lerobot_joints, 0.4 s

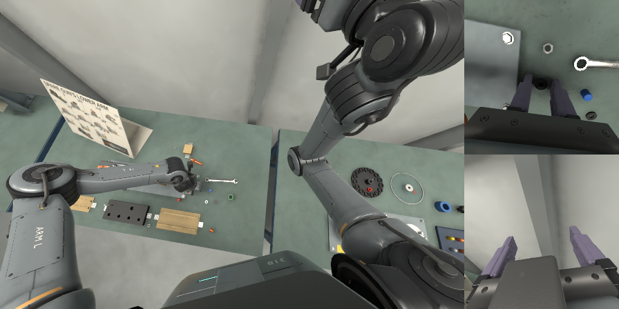R joints 44 5 -5 135 7 -98 -1, 538 -240 668, 99 0 -14, 0 -100 0, 94. L joints 76 29 -124 106 -52 -23 -38, 336 153 13, 0 0 -100, -36 -93 0, 33. Torso joints 577. Base. Camera 210 -11 821, 30 -7 -95, -21 -98 0
{"right_j1.pos": 44.3, "right_j2.pos": 5.0, "right_j3.pos": -4.7, "right_j4.pos": 135.5, "right_j5.pos": 7.4, "right_j6.pos": -97.7, "right_j7.pos": -0.6, "right_grip.pos": 100, "left_j1.pos": 75.6, "left_j2.pos": 28.8, "left_j3.pos": -124.4, "left_j4.pos": 105.6, "left_j5.pos": -52.4, "left_j6.pos": -22.8, "left_j7.pos": -38.0, "left_grip.pos": 35, "t1.pos": 577.3, "forward.pos": 0.0, "left.pos": 0.0, "turn_left.pos": 0.0}

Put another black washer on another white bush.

{"right_j1.pos": 44.2, "right_j2.pos": 5.0, "right_j3.pos": -4.7, "right_j4.pos": 135.5, "right_j5.pos": 7.5, "right_j6.pos": -97.6, "right_j7.pos": -0.7, "right_grip.pos": 100, "left_j1.pos": 75.3, "left_j2.pos": 28.9, "left_j3.pos": -124.2, "left_j4.pos": 105.5, "left_j5.pos": -52.4, "left_j6.pos": -23.0, "left_j7.pos": -38.2, "left_grip.pos": 0, "t1.pos": 577.5, "forward.pos": 0.1, "left.pos": 0.1, "turn_left.pos": 0.0}
